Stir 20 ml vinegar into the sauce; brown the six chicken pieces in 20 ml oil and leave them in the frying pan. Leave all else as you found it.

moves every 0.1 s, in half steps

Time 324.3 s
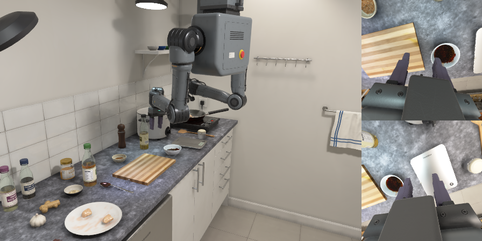C516 R502622715484598512561500579044e585587659 L466632664494600499575505566051e499586578

B477570516
B477571516
B477570516
B477570515
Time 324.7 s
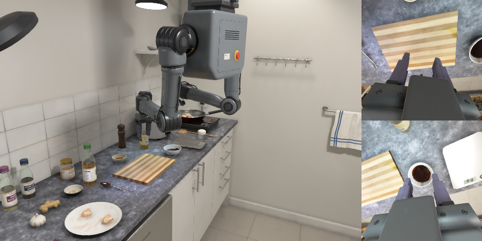C516 R486622681483598511557500582044e572587629 L452632628494600499571505570051e489586544

B478569515
B478568515
B478566515
B479565515
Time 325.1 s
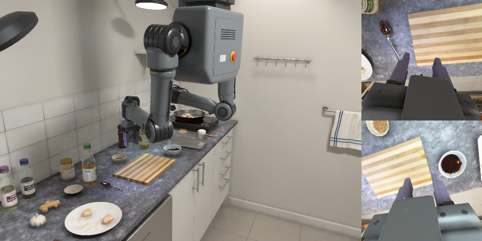C516 R470622644483598510553500585044e560587600 L439632589494600499568505574051e481586511

B480563515
L499500502 B480562514
B481559513
B481557513
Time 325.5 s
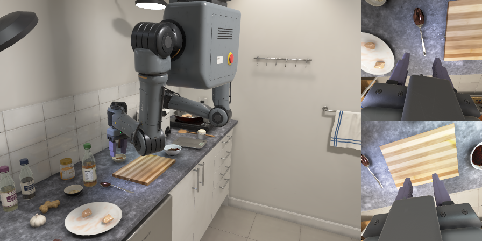C516 R458623613482598510549500587044e550587574 L429633557495600498564505576051e476586481

B482555512
B483552512
B484549511
B485546510
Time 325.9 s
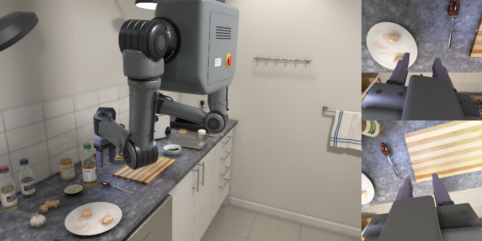C516 R449622587482598509545500589044e543587551 L423633530495600498561505579051e472586456

B486543510
B488540509
B489537508
B489533507
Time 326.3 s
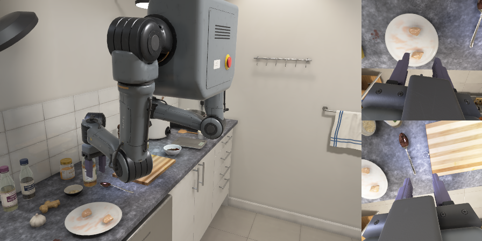C516 R443622566482598509543500590044e537587533 L418633508495600498559505580051e469586436

B490529507
B492526506
B494522505
B495518504
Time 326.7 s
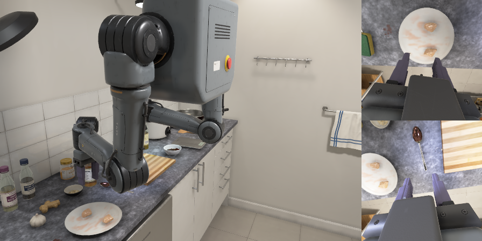C516 R440622553482598508541500591044e534587521 L416633494495600498558505582051e468586423

B495514503
B496510502
B498506502
hold
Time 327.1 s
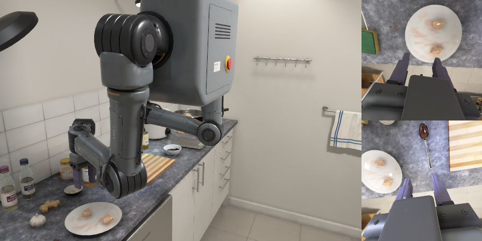C516 R438623547482598508541500591044e533587516 L415633489495600498557505582051e468586417

hold
hold
hold
L500502500500502500496
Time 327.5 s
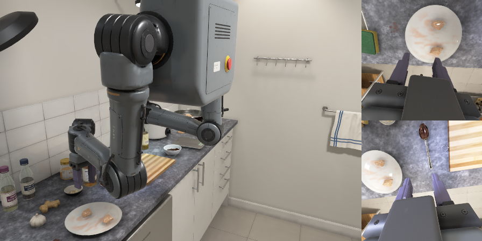C516 R438622547482598508541500591044e533587516 L415633489495600498557505582051e468586418

L505512503501516498500
L512524507502532497500
L522540510506552494500
L527554513507570492500
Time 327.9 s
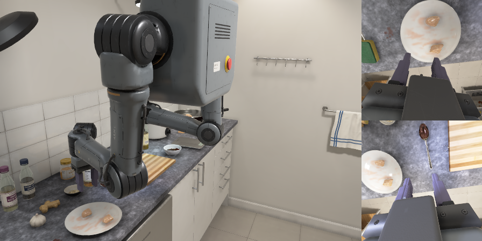C516 R438622547482598508541500591044e533587516 L417638490497600501575502566047e469586418

L532562513507578492500
L532562516504582493500
L533562514504584493500
L533564514504584493500
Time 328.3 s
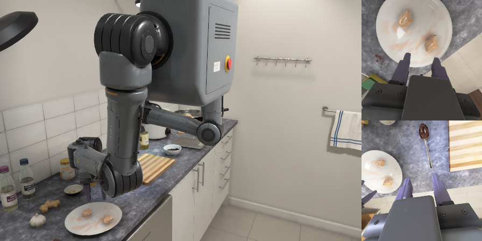C516 R438622547482598508541500591044e533587516 L425652494504600504599495509047e464585418

L532564513503582495500
L530564512500578496500
L523562508500554496500
L514558503501528498500
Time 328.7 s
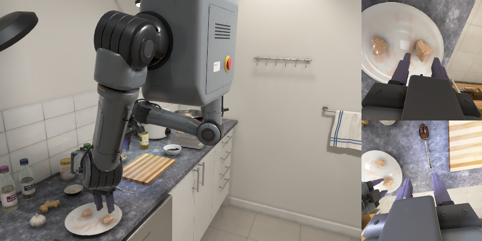C516 R438622547482598508541500591044e533587516 L431666496510600501589492456047e452582421

L507550499500512500500
L504540500
L503522502
L502506501
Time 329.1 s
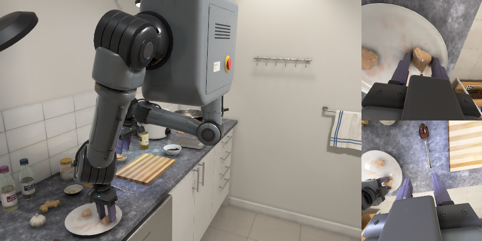C516 R438622547482598508541500591044e533587516 L432675496510600500587492451047e449581423

hold
hold
hold
L500500500500500500497
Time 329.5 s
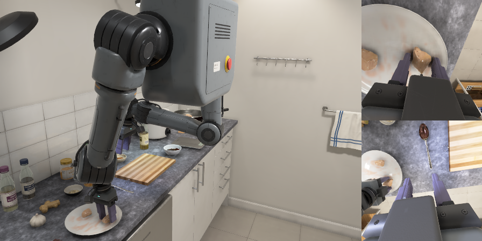C516 R438622547482598508541500591044e533587516 L432675496510600500587492451047e449581423

L498500499500500500496
hold
L500500500
L502500501500500500497
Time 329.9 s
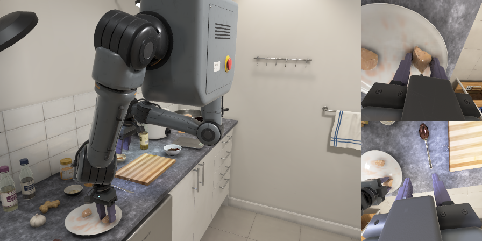C516 R438622547482598508541500591044e533587516 L432675496510600500587492451043e449581423

hold
L500500500500500500497
hold
L500500500500500500497
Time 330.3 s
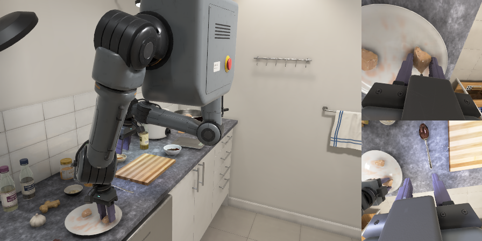C516 R438622547482598508541500591044e533587516 L432675496510600500587492451036e449581423

hold
L500500500500500500497
hold
L500500500500500500497
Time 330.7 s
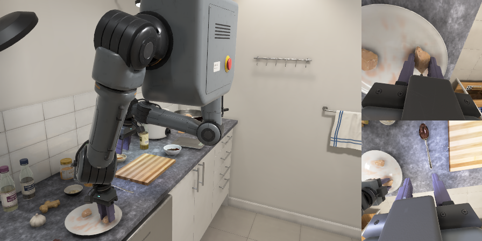C516 R438622547482598508541500591044e533587516 L432675496510600500587492451031e449581423

hold
L500500500500500500497
hold
hold
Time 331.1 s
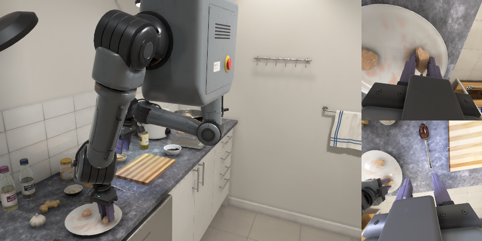C516 R438622547482598508541500591044e533587516 L432675496510600500587492451027e449581423

R490516485501486498497 L500478500
R478534467502468497496 L499454497
R465550448502454492500 L493438492504492500500
R455560438503442490500 L486430485508482502500
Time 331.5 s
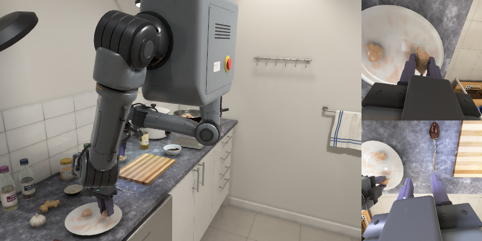C516 R434629541484598506520498598040e530587516 L432666496509600502588493453027e452583419

R452566431502438492500 L469428469511466504500
R453568430502436492500 L456428457518452505500
R454568431505436491500 L450430446521444507500
R453568432507436492500 L446430444521440507500
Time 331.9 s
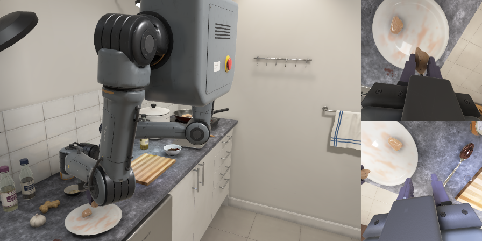C516 R425643527488599502477496597040e519587518 L425652489504599514598500478027e463586407

R452568434506438494500 L445430443519438506500
R452566434506438494500 L445428443517436507500
R455566438506440494500 L445428443513436505500
R458564444506444494500 L445430443513436505500
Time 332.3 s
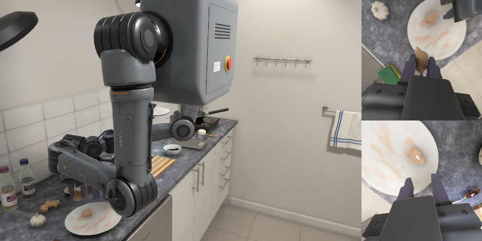C516 R413660511494600503430494571040e503583521 L411634474487596526595505532027e477587402

R472560464505462496500 L446430442511436504500
R484556479501480498500 L446428437508438502500
R496550495500492500500 L448430441506438501500
R497540501 L450434442506438501500
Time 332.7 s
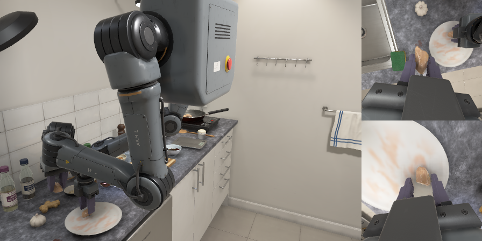C516 R409672506495600504417494556040e491579520 L399619461472593523569502572027e486586408

R498522499 L457446450504450500500
R499506502 L471460465504464500500
L485478482502480501500
hold
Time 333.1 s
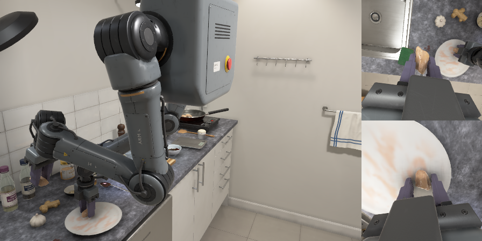C516 R408675506495600504417494556040e489578520 L393609453466593517545500589027e486586411

hold
hold
R500500500
hold
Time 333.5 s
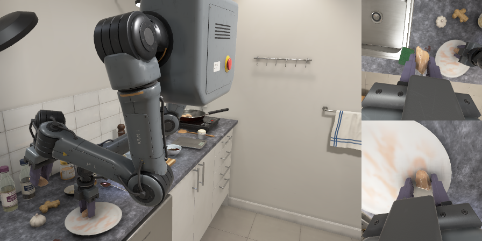C516 R408675506495600504417494556040e489578520 L393609453466593517545500589027e485586411

L499500502
hold
L499500502
hold
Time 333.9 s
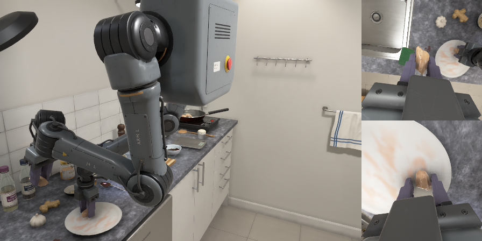C516 R408675506495600504417494556040e489578520 L392609453466593517545500589027e485586411

hold
R500500500500500500497
R500500500500500500496
hold
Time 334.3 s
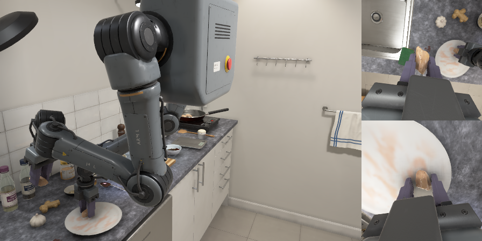C516 R408675506495600504417494556040e489578520 L392610453466593517545500589027e485586411

hold
R500500500500500500497
hold
R500500500500500500497
